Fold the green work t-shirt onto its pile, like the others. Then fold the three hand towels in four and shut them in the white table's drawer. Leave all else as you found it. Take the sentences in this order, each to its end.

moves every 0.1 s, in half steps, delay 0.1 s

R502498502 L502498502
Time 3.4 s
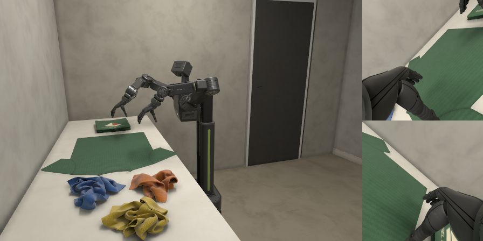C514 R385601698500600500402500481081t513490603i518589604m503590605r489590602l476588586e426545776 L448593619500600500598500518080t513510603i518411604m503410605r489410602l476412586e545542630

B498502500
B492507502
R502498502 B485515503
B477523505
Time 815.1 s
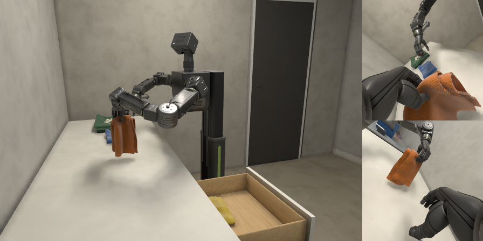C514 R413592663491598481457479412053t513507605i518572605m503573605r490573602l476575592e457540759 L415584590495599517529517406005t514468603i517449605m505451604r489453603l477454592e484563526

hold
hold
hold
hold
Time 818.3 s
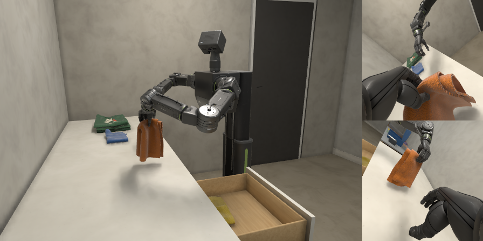C514 R454592639492598481461479410053t513507605i518572605m503573605r490573602l476575592e490540738 L459584567494599516533517407005t514468603i517449605m505451604r489453603l477454592e528563507

B446546511
B446546511
B447546511
B449545511
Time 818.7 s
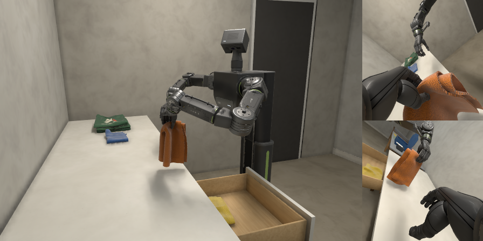C514 R482592624492598481464479409053t513507605i518572605m503573605r490573602l476575592e515540725 L490584552494598516536517408005t514468603i517449605m505451604r489453603l477454592e560563495

B452542510
B455539509
B458536508
B463532507
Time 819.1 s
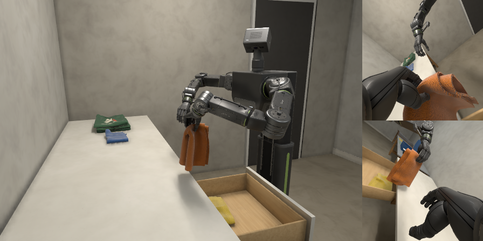C514 R507592611493598481467479408053t513507605i518572605m503573605r490573602l476575592e537540713 L517584539493598516539517410005t514468603i517449605m505451604r489453603l477454592e590563485

B469527506
B475522505
B481517504
B487511503
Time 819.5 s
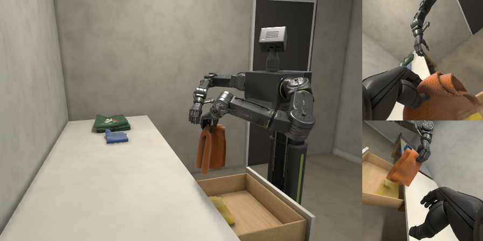C514 R522592605493598481468479408053t513507605i518572605m503573605r490573602l476575592e553540705 L533584533493598516540517410005t514468603i517449605m505451604r489453603l477454592e609563478

B494505502
hold
hold
hold
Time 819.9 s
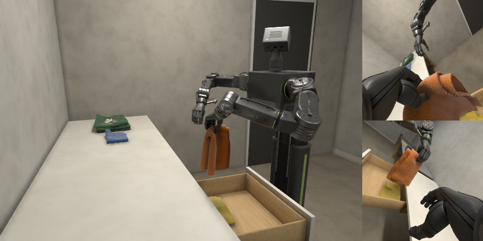C514 R526592603493598480469479407053t513507605i518572605m503573605r490573602l476575592e556540703 L538584531493598516541517410005t514468603i518449605m505451604r489453603l477454592e614563477

hold
hold
hold
hold
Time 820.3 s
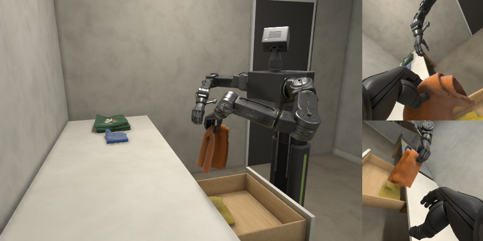C514 R526592603493598480469479407053t513507605i518572605m503573605r490573602l476575592e557540704 L538584531493598516541517410005t514468603i518449605m505451604r489453603l477454592e614563477

hold
hold
hold
hold
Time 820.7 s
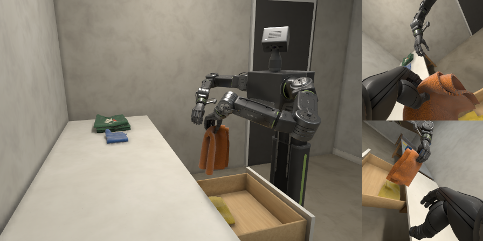C514 R525592603493598480469479407053t513507605i518572605m503573605r490573602l476575592e557540703 L537584531493599516541517410005t514468603i518449605m505451604r489453603l477454592e614563477

hold
hold
hold
hold
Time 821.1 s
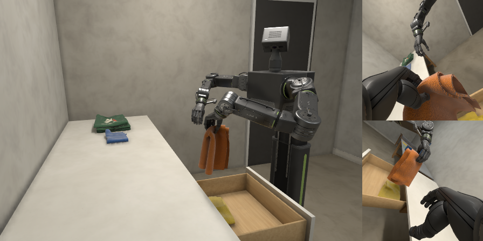C514 R526592603493598480469479407053t513507605i518572605m503573605r490573602l476575592e557540703 L537584531493599516541517410005t514468603i518449605m505451604r489453603l477454592e614563477

hold
hold
hold
hold
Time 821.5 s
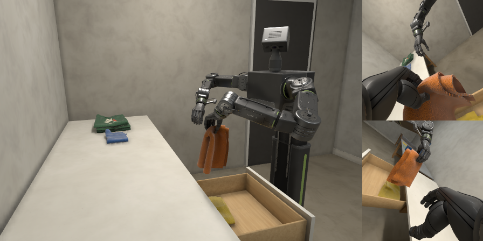C514 R526592603493598480469479407053t513507605i518572605m503573605r490573602l476575592e557540703 L537584531493599516541517410005t514468603i518449605m505451604r489453603l477454592e614563477

hold
hold
hold
hold
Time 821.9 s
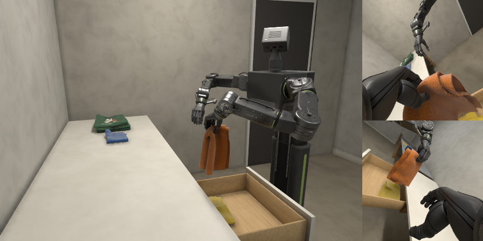C514 R526592603493598480469479407053t513507605i518572605m503573605r490573602l476575592e557540703 L537584531493599516541517410005t514468603i518449605m505451604r489453603l477454592e614563477

hold
hold
hold
hold
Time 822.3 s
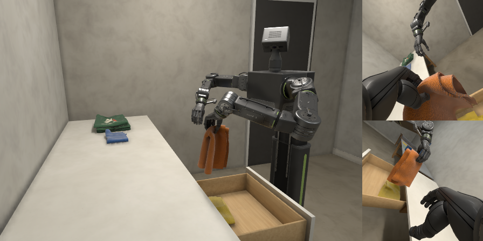C514 R526592603493598480469479407053t513507605i518572605m503573605r490573602l476575592e557540703 L537584531493599516541517410005t514468603i518449605m505451604r489453603l477454592e614563477

hold
hold
hold
hold
